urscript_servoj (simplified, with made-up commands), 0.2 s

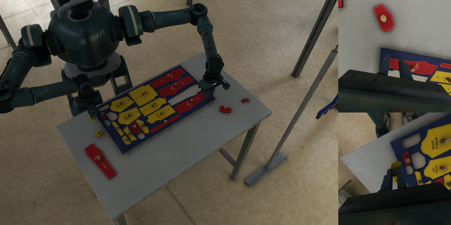R joints 95 27 -105 130 -95 77 97, 289 -63 872, 0 0 -100, -11 99 0, 13. L joints 63 90 -73 102 88 -80 26, 360 497 862, -1 0 -100, 24 -97 0, 24. Torso joints 354. Base. Camera 1199 -18 1998, -57 21 -80, 34 94 0
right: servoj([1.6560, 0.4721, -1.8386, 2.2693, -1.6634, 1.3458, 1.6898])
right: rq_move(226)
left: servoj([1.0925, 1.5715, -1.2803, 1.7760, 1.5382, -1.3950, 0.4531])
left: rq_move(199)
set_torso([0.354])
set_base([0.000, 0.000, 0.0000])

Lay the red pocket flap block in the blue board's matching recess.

right: servoj([1.6781, 0.4180, -1.8482, 2.2850, -1.6525, 1.3281, 1.3195])
right: rq_move(254)
left: servoj([1.1003, 1.5498, -1.2699, 1.6333, 1.5521, -1.4101, 0.3295])
set_torso([0.352])
set_base([0.000, 0.000, 0.0002])
